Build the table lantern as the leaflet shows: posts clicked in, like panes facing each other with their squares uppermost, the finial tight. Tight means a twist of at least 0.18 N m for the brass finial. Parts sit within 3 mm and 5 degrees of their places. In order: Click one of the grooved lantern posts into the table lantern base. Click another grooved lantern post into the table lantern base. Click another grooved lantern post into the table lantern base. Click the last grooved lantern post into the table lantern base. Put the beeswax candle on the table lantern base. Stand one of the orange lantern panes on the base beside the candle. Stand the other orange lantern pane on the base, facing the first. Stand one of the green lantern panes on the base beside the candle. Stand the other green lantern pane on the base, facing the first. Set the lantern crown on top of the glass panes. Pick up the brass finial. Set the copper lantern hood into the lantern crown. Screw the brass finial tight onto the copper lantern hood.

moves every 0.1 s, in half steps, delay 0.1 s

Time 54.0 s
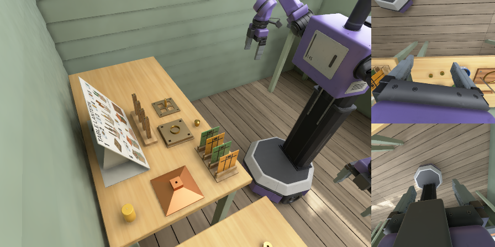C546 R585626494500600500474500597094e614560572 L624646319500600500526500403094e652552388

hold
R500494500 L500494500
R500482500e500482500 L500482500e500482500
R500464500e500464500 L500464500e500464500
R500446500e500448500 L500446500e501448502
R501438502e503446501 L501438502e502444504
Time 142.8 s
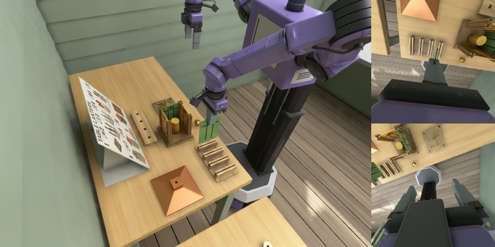C546 R510606477500600500470500595094e535540556 L525643394501600499456501590002e585538360

L405434577501502502500
L407446576
L409458572
L420478562
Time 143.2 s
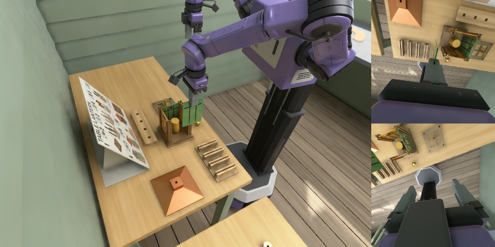C546 R510606477500600500470500595094e535540556 L509632407501600499457501590002e575537371

L432494551
L458502532
hold
hold
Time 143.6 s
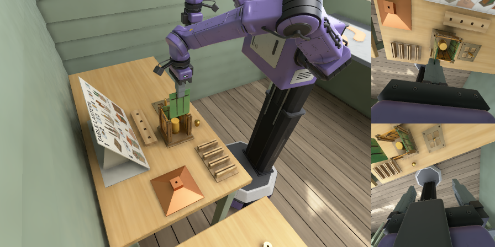C546 R510606477500600500470500595094e535540556 L498630415501600500457501590002e566541380

hold
hold
hold
hold
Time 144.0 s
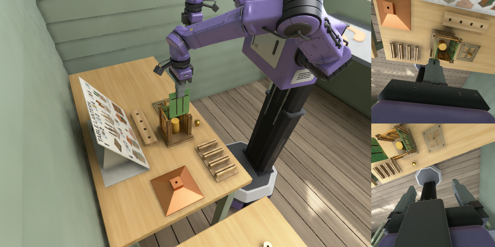C546 R510606476500600500470500595094e535540556 L498630415500600500457500590002e566541380

L500516500
L500530500
L500536500
L500528500
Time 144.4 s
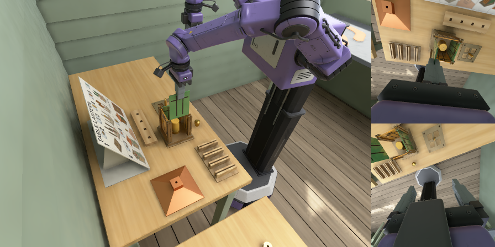C546 R510606477500600500470500595094e535540556 L498634415500600500457500590002e565542380

L500520500
L501516502
hold
hold
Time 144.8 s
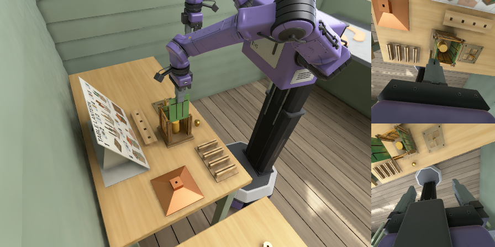C546 R510606477500600500470500595094e535540556 L498638416500600500457500590002e563543380

hold
L502536499
L502572499
L502608499
L499614498
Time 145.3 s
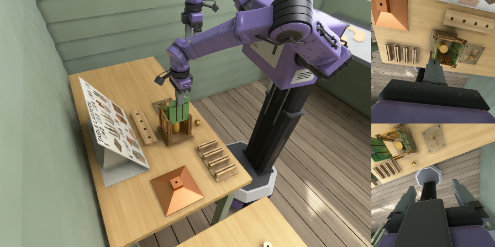C546 R510606477500600500470500595094e535540556 L498643416500600500457500590002e562546381

L499606498
L502590499
L502566499
L502548499
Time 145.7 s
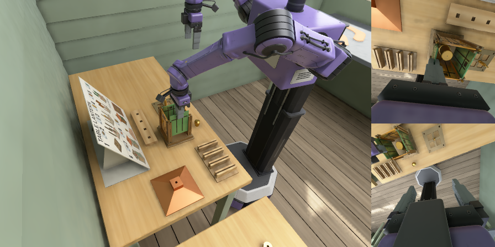C546 R510606477500600500470500595094e535540556 L498662415500600500457500590002e555555383

L499526498
hold
hold
L502500499
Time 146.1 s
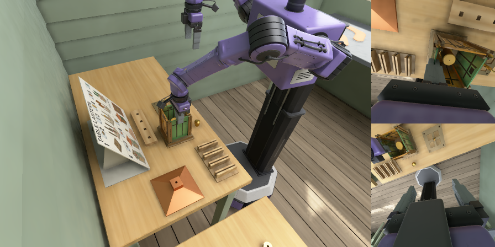C546 R510606477500600500470500595094e535540556 L498668415500600500457500590002e553559384

hold
R497504499 L502502499500500500522
R486532499500498500500
R472566499500496500460 L501496497
R460596497500494500460 L499466494
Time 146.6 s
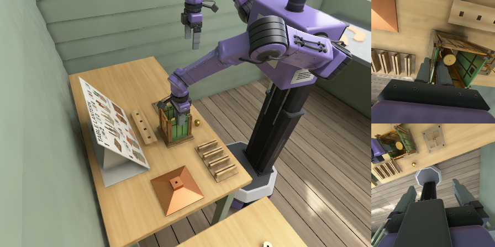C546 R509607477500600500470500595094e534540556 L498668415500600500457500590024e553559383

R452608499500494500460 L497436481
R449614498500492500480 L497420452
R451614497498492501500 L497426420e541470441
R450614495498492501500 L497438394
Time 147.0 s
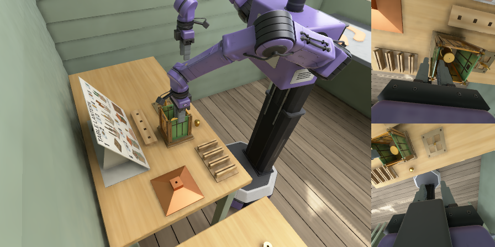C546 R502625476501600501466500594038e527546552 L497659412500600500457500590024e557554381

R450616495499492503500 L496450384
R448616496 L496462379
R449616498499492503500 L494472380
R449614498498492501500 L494482385
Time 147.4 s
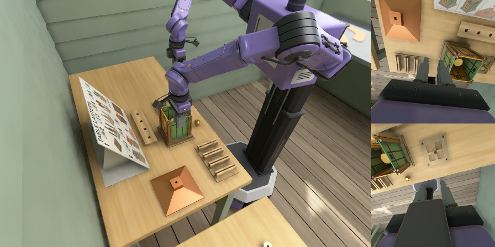C546 R493645475500600501462500592038e519554546 L497650393500600500457500590024e565551369

R449614498498492501500 L496492393
R452608499498494501500 L497498406
R456600499499494503500 L497502424
R463584499499494503500 L498500454
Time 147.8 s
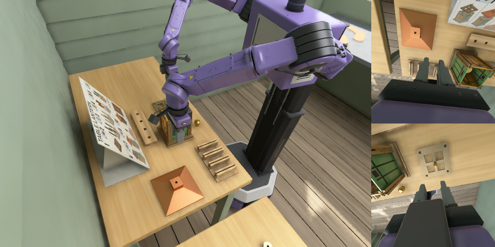C546 R484665475501600500458500591038e513565540 L496647374500600500457500590024e570553361

R470568498 L499500478
R481542499
R491520500
hold
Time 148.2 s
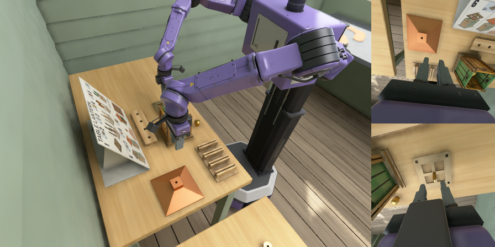C546 R479678475500600500455500590038e510574535 L496648368500600500457500590024e571554359

hold
hold
R496526502500498500500
R494552506
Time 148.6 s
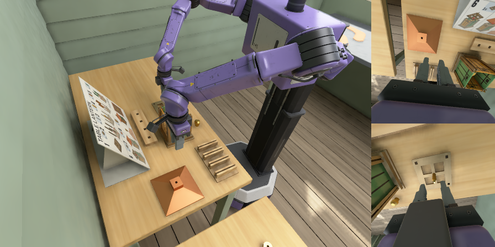C546 R478678475500600500455500590038e510574535 L496648368500600500457500590024e570554359

R494568506
R496562502
R500548500
R500536500
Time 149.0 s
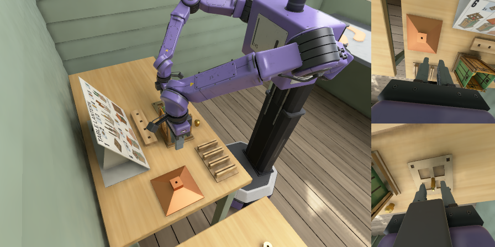C546 R477688475500600500455500589038e509580532 L496648368500600500457500590024e570554359

R501520502
R500510500
hold
R502500499500500500462
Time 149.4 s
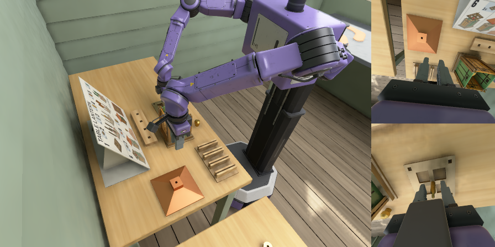C546 R477693476500600500455500589038e509584531 L496648368500600500457500590024e570554359

hold
hold
hold
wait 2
R501466497
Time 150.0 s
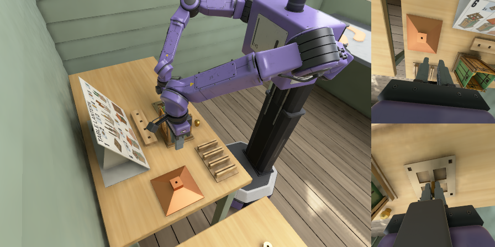C546 R477693475500600500455500589012e509584531 L496648368500600500457500590024e570554359

R503434494
R508400485
R516388480
R520384473500502500500
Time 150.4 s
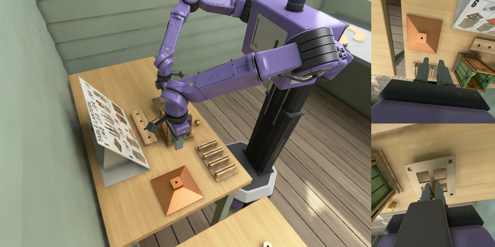C546 R478682474500600500455500589012e509578533 L496648368500600500457500590024e570554359

R521384472
R520386471e517434502
R520388471502502499500e518436499
R519394472e519442497
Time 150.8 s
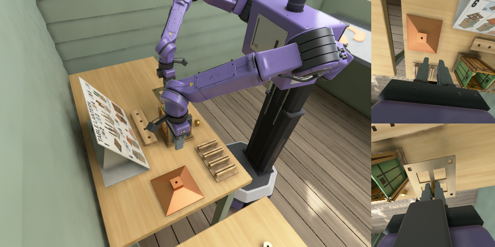C546 R482662469499600500455500589012e512566535 L496648368500600500457500590024e570554359

R519404472500504500500e517452498
R516418475
R515434481499502498500
R509458488
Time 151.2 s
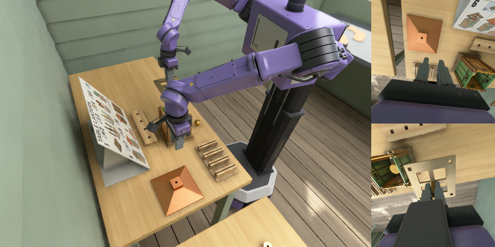C546 R485646465499600500457500590012e515557535 L496648368500600500457500590024e570554359

R503478494
hold
hold
hold
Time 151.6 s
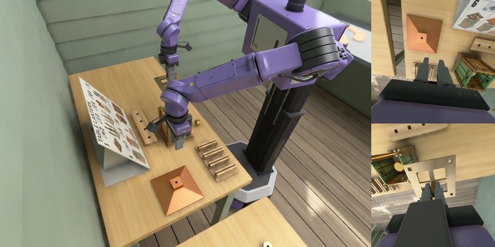C546 R486642463500600500457500590012e516555535 L496648368500600500457500590024e570554359

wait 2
R506498469
R512498434
R519498396
R522500377501500502500
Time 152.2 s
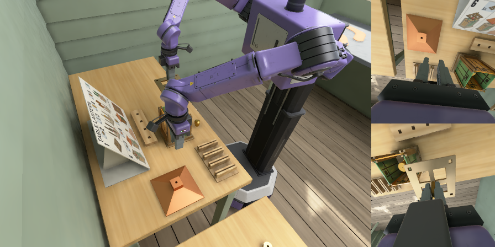C546 R487643457501600500457500590012e515555531 L496647368500600500457500590024e570554359

R522502369
R523508374
R521522395
R516536421
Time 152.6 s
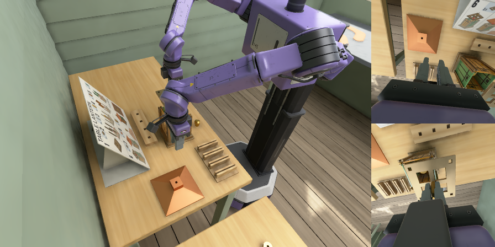C546 R491644435500600501457499590012e514559512 L496648367500600500457500590024e570554359

R509548454
R503548480
R501538497
R499526503
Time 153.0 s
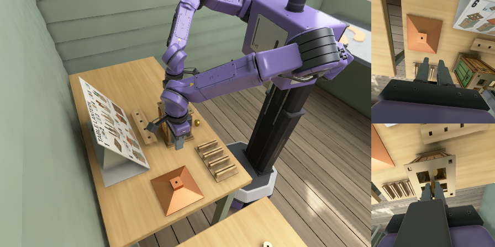C546 R492652427500600501457499590012e514565502 L496648367500600500457500590024e570554359

R501516502
R501512502
R503508501
hold
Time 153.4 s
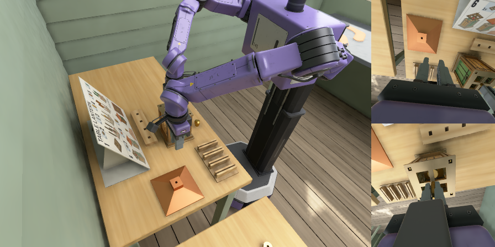C546 R492655427499600500457500590012e514567501 L496648368500600500457500590024e570554359

hold
R501502502500500500522
hold
hold
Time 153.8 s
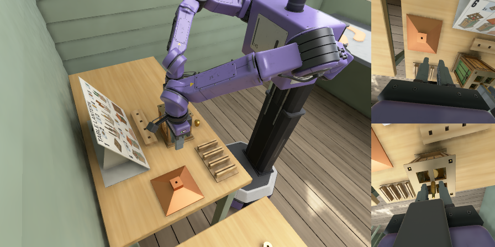C546 R492655427500600500457500590034e514567501 L496648368500600500457500590024e570554359

R500500500
R500494500
R500468500
R505440502e509460509
R534436516
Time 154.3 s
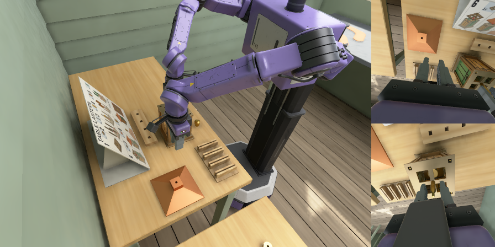C546 R492653427500600500457500590034e514567502 L496648368500600500457500590024e570554359

R566458533
R588504545
R591544546502500499521
R582580542
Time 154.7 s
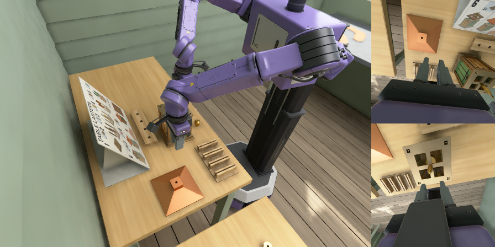C546 R503647432499600500457500590034e515558508 L496647368500600500457500590024e570554359

R569600535
R553612526
R543618520
R532614517
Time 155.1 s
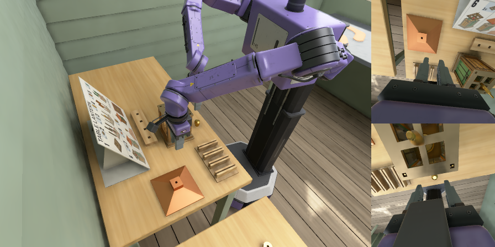C546 R515665438500600501457499590055e513563509 L496648368500600500457500590024e570554359

R526606515
R523590513e496546480
R518572508e498538480
R513544507e501520488
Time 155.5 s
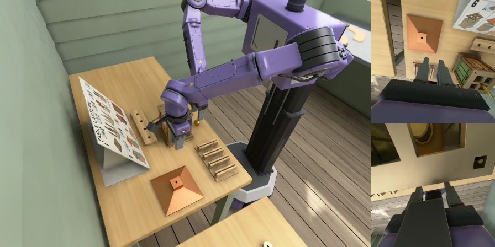C546 R519683441500600501457499590055e511573505 L496648368500600500457500590024e570554359

hold
R501504502
hold
R500500500
R500504500
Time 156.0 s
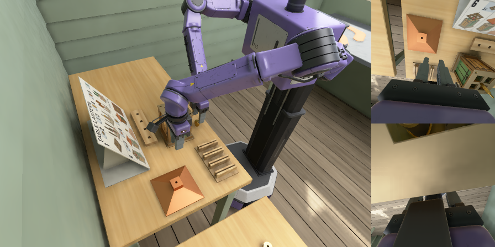C546 R520687442500600501457499590055e511576503 L496648368500600500457500590024e571555359

R498526501
R496548502
R497558504
R498548501
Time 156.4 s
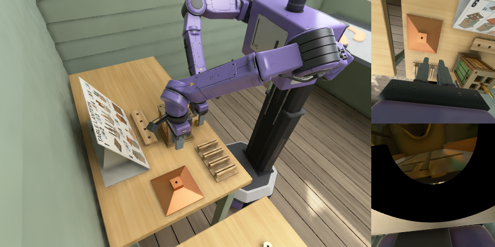C546 R520692442500600501457499590055e511579502 L496648368500600500457500590024e571555359

R498528501
R500512500498500501500
hold
R501500502497500499460
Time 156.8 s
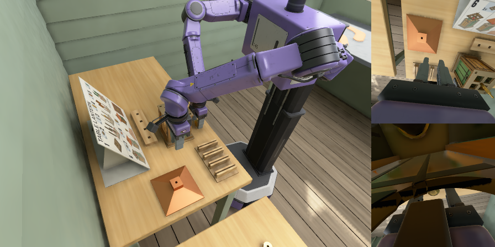C546 R520697442500600500457500590055e512583501 L496648368500600500457500590024e571555359

R500498500500500500460
R500498500500500500466
hold
hold
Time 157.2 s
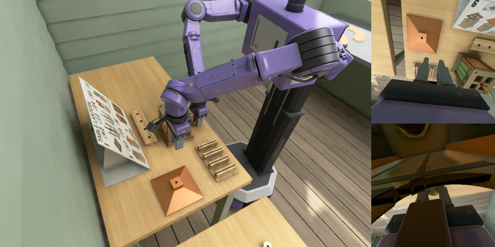C546 R520697442500600500457500590029e511583501 L496648368500600500457500590024e571555359

hold
R501460506 L500532484
R504420512 L499566469500498500540
R507384521 L499600453500498500540
R513374527 L498610446500498500540
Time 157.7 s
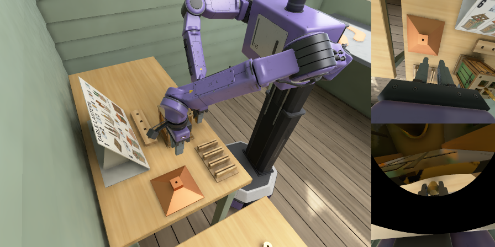C546 R520689443499600499457500590029e511579503 L496654365500600500457500590042e569557358

R515368535 L501610447500498500500
R517368539 L500600450
R517374541 L500586459499498503500
R517384539 L500570466499498503500
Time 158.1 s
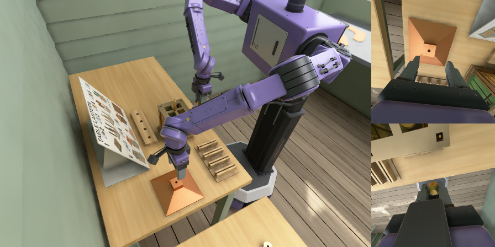C546 R522666449499600499457500590029e512563514 L496673355501600500456500590066e565570357

R514398534 L500544479
R510418527 L499520489
R507448517
R505476509
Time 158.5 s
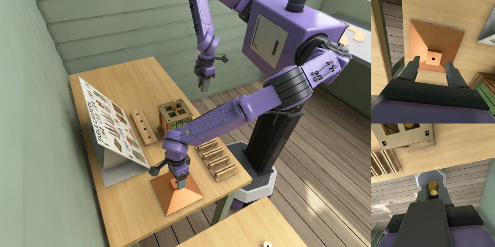C546 R525649454499600499457500590029e516552526 L496680352500600500455500589066e564577357

hold
hold
hold
hold
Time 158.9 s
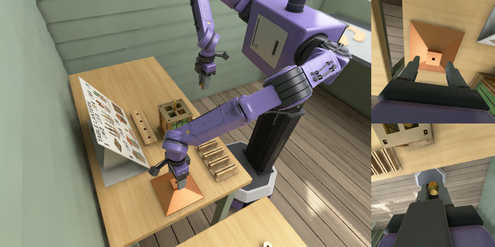C546 R525648455500600500457500590029e517550527 L496680352500600500455500589066e564577357

hold
L499498503
hold
hold
L500500500
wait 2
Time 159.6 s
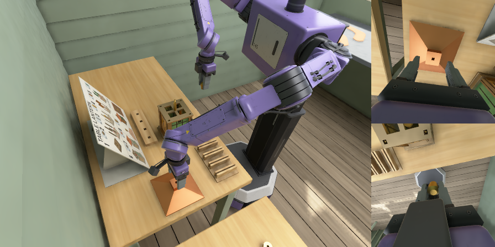C546 R525648455500600500457500590029e517550527 L496680352500600500455500589066e564577357

L500524500
L498548501
L498558501
L498546501
L500526500
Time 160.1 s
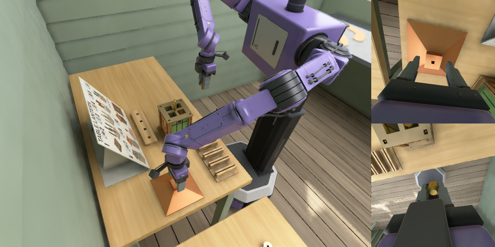C546 R525648455500600500457500590029e517550527 L495686352500600500455500589066e562581358

hold
hold
L500498500500500500460
L500500500500500500460
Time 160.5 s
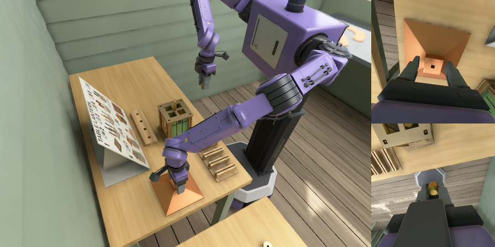C546 R525648455500600500457500590029e517550527 L495690352500600500455500589066e562584359

L500500500500500500460
L500500500500500500460
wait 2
L503468505
L504432512e516450484
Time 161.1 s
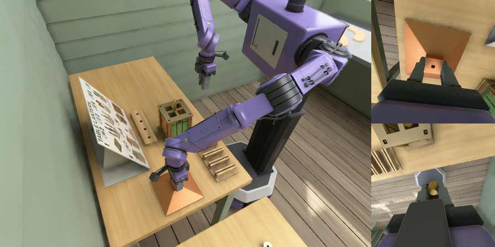C546 R525648455500600500457500590029e517550527 L495690352500600500455500589040e562584359

L505398522
L509384534
L512380543
L513380545
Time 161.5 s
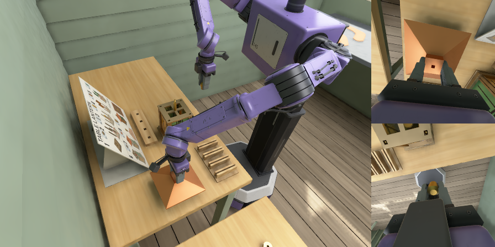C546 R525648455500600500457500590029e517550527 L496676355500600500455500589040e565573356

L514382547
L514384547500502500500
L515384549
L515386549
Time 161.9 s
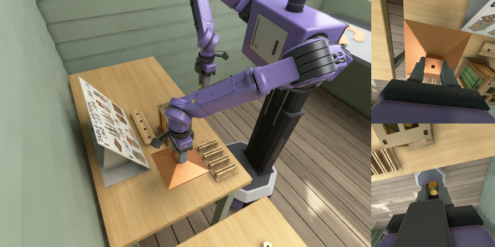C546 R525648455500600500457500590029e517550527 L498656363500600500455500589040e571558357

L515394549501502497500
L513404545
L510418540
L509430534e520470507
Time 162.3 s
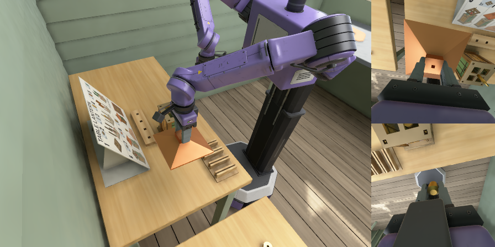C546 R525648455500600500457500590029e517550527 L501638371500600500456500590040e576547359

L507454521
hold
hold
L498498501
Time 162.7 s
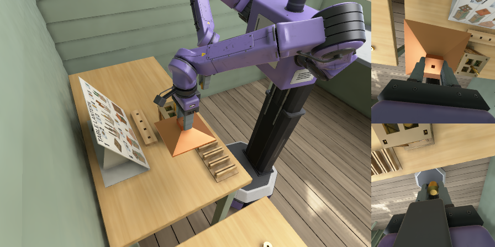C546 R525648455500600500457500590029e517550527 L502629376501600500456500590040e579543360

hold
hold
hold
hold
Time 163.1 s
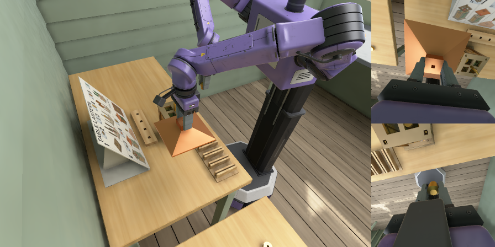C546 R525648455500600500457500590029e517550527 L502629376501600500456500590040e578543360

L496496530
L489498563
L482498601
L481498620498502501500
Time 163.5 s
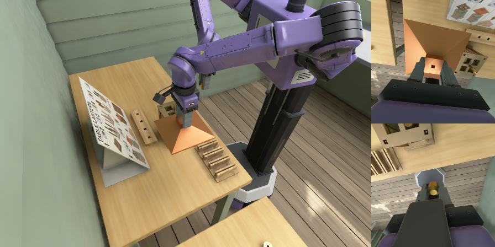C546 R525648455500600500457500590029e517550527 L501629380500600500456500590040e577543362

L479496630
L480498631
L478500631
L478504628
